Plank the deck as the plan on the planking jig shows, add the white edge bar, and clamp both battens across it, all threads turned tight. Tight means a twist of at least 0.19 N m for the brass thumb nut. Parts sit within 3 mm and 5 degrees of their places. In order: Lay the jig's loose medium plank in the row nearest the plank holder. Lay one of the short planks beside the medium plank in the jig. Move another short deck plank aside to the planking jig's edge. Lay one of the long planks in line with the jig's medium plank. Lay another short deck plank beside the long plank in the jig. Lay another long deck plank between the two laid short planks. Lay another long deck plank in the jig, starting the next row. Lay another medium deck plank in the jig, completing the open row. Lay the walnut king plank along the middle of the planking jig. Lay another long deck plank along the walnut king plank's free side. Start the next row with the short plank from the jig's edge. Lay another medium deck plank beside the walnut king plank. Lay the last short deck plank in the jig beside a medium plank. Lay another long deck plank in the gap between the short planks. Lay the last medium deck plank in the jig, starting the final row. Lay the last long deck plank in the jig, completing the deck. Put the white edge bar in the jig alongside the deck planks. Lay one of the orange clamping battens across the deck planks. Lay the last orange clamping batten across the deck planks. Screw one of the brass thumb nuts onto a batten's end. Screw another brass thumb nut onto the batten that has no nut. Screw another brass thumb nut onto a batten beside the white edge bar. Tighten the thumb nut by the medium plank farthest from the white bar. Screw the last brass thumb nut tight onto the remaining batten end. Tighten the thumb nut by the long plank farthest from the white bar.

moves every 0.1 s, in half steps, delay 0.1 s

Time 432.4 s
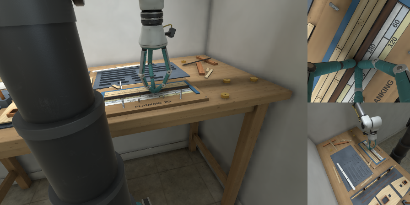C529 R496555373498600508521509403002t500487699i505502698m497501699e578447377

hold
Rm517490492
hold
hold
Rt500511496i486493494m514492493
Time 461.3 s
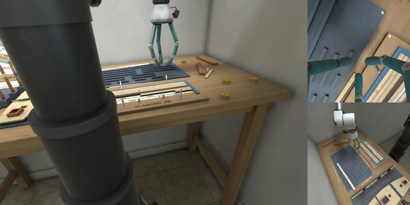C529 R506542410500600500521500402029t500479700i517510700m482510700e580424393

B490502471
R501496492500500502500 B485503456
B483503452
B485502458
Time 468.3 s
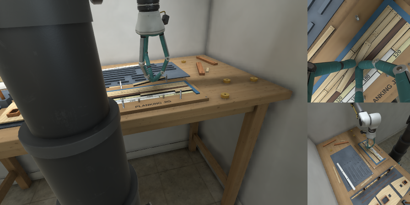C529 R490547374501599511534510406002t500487699i505503699m497503699e574455379

R397498429502522498500
R422506447500514498500
R449514463500510500500
R473512478
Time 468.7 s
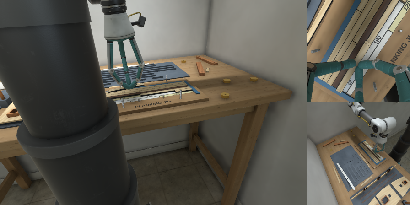C529 R475548364503599511523510403002t500487699i505503699m496503699e557469381

R489506490
hold
hold
hold
hold
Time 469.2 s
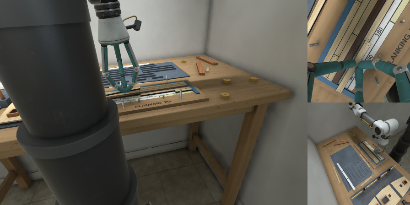C529 R474549363503599511522510403002t500487699i505503699m496503699e556471381

hold
hold
R501498496
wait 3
R498512498502500498500
R496522497504500499500
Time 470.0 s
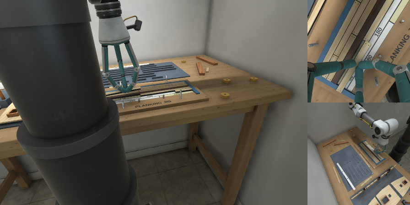C529 R474549363503599511522510403002t500487699i505503699m496503699e556471381

R496528497
R496522497
R496514497
R494506497
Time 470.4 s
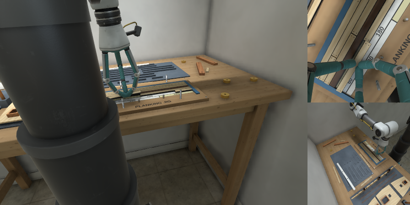C529 R473554363503599513522512403002t500487699i505503699m496503699e555473380

R496506497499500506500
R500506498499500510500
R502504500499500510500
R502502502
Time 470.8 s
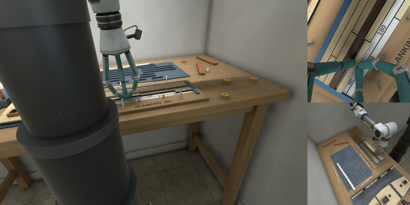C529 R473555363500599512522512403002t500487699i505503699m497503699e558471379

hold
hold
R498498500
hold
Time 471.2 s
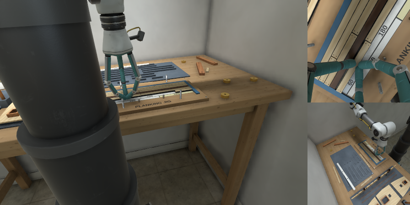C529 R473556364498599512522512403002t500487699i505503699m497503699e559471379

hold
Rt500513496m517489492
Rt500509497i490494495m510493495
R500496498t500500499i503501498m497501498
R500492498t500494501i511506500m488506500
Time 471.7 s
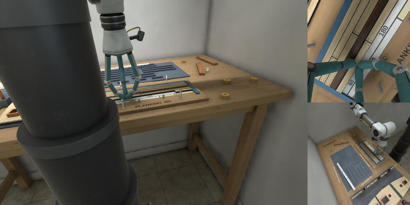C529 R473556364498599512522512403003t500487699i505503699m496503699e559471379

R504480499500498500500t500493501i511507501m487507501
R510462503t500494501
R528442520500492500500t500498500
R551434539498486500500
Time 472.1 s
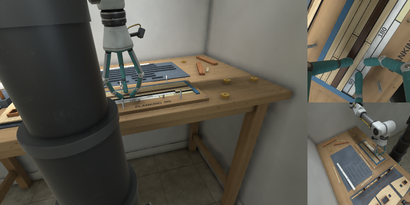C529 R474551365498599512523512403026t500480699i516510699m484510700e562468380

R582450564498478500500i501500500
R606474583496472499500
R619490593496466497500
R622496599496462497500
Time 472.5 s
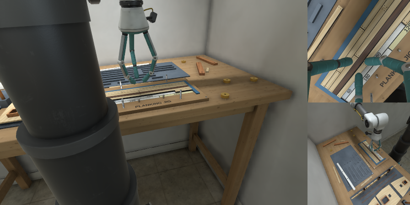C529 R489544376497599510536510407026t500480699i517510699m483510700e579449378

R621496601496460497500
R621496601496458499500
R624496600496456497500
R624496600496454497500
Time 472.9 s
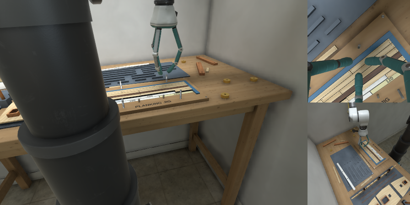C529 R511544394496600506558507419027t500480699i517510699m483510700e592431370

R622498599496454497500
R622498599496456497500
R622498599499456496500
R622496599499458496500
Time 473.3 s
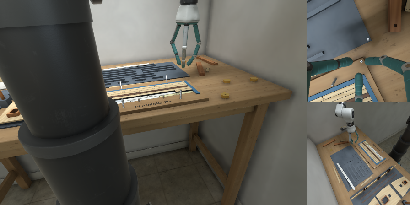C529 R532544412497600502577504437027t500480699i517510699m483510700e596424365

R622496597499460496500
R618500595499464496500
R604514581501470496500
R582530566500478498500
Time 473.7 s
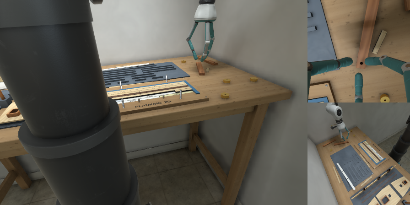C529 R554544430499600500590501456027t500480699i517510699m483510700e595425366

R557540544502484498500e483528520
R535540527502490498500e483526520
R516524512
R506510503
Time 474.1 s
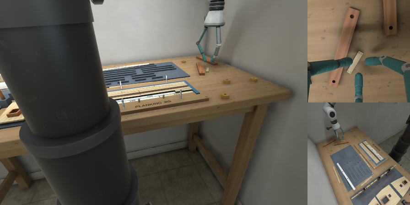C529 R564551438499600500594501465027t500480699i517510699m483510700e593429369

hold
hold
hold
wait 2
R497496495
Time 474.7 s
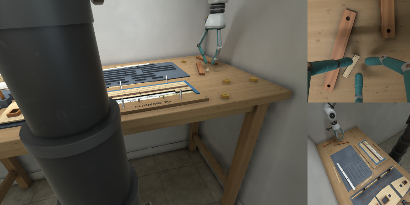C529 R565552439500600500594500465027t500480699i517510699m483510700e593429369

hold
hold
hold
R499504496501500504500
R501514496503500508500
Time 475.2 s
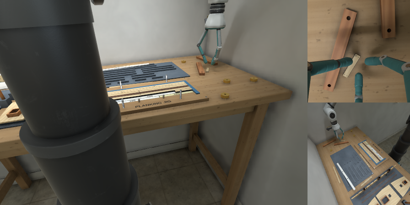C529 R564552439499600501594501465027t500480699i517510699m483510700e593429369

R503522496504502513500
R502524498504502513500
R502522498
R498518498501500504500
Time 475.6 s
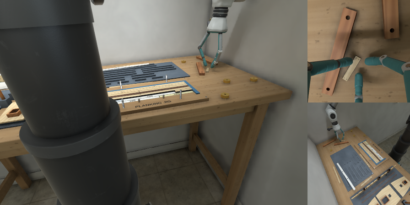C529 R565557439492600502593508464027t500480699i517510699m483510700e593430368

R498512498
R498506498
hold
hold
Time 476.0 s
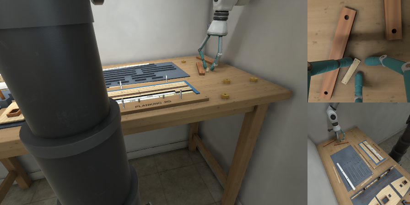C529 R565559439492600502593509464026t500480699i517510699m483510700e593432369

Rt500502500i498499500m503499500
Rt500505500i496498500m505498500
hold
Rt500505500i496498500m504497500
Rt500505500i496498500m504497500
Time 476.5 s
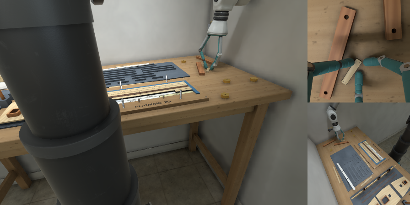C529 R565559439492600502593509464018t500485699i513508699m487508699e593432369

Rt500500501i496498500m504497500
Rt500499500i501500500m504497500
Ri501500500m505497500
Rm505497500
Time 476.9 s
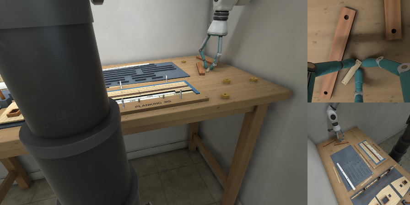C529 R565559439492600502593509464014t500485700i512507699m491506700e593432369

Rm505497500
Rm505496500
Rt500505498i495497498m505496497
R496498497t500509497i490494496m509494495
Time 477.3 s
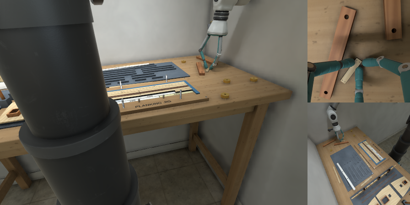C529 R565559439492600502593509464011t500485700i512507700m496503700e593432369

R495484495t500509497i489494496m509494495
R493464493t500509498i491495497m509493496
R481438489501500496500t500510497i490495496m510492495
R464422481499500492500t500511497i489494496m511491495
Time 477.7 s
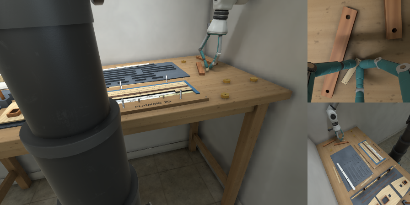C529 R564556438492600503593509464003t500488699i507504698m498504698e594428367

R443432472495500489500t500512496i488493495m512490494
R430454468495500489500t500513495i487492494m513489493
R434482469495500491500
R447496477497500494500
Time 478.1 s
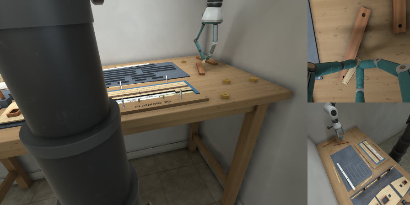C529 R555545434498600501593503464003t500488699i507504698m499504698e595426367

R470502484
hold
R497498495
hold
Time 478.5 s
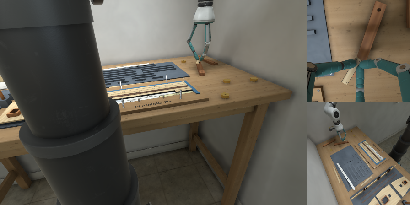C529 R550546431500600500593500464003t500489699i507504698m499504698e594427368

hold
B502501495
B509505481
B518509463
B524512451
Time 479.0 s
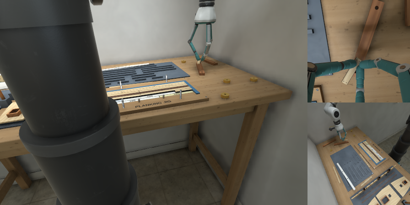C529 R554546430500600500592500461003t500489699i507504698m499504698e595427364

B525512450
B520510460
B511506478
hold
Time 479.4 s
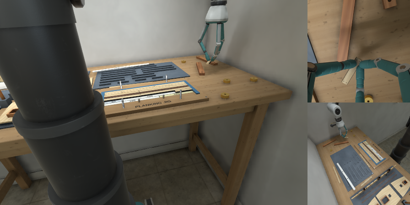C529 R562546425500600500586500449003t500489699i507504698m499504698e595427355

hold
hold
hold
hold
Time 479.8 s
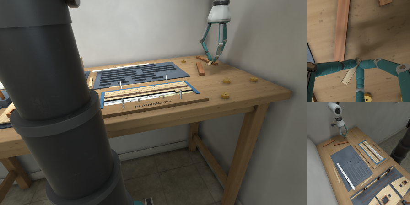C529 R563546425499600500586500449003t500489699i507504698m499504698e595427355

hold
R491480493
R484468488
R460468470502506500500
